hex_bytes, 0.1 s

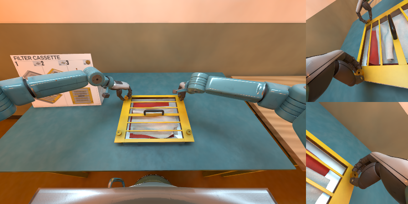R 171 459 425, -1 100 0, 7 0 100, 17, tips 15 30 124, 24 61 125, 6 63 125. L -166 460 422, 0 100 0, -76 -1 -65, 17, tips 14 -30 125, 24 -62 126, 6 -62 125. Base. Head 0 50. Camera 520, 0 77 64, 100 0 0

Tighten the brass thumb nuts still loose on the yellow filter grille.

7FD8048007F77E99BEFA78008008008008008008008008007F97FE7F68027FF9B7FA8800800800800800800800800800800800800800800
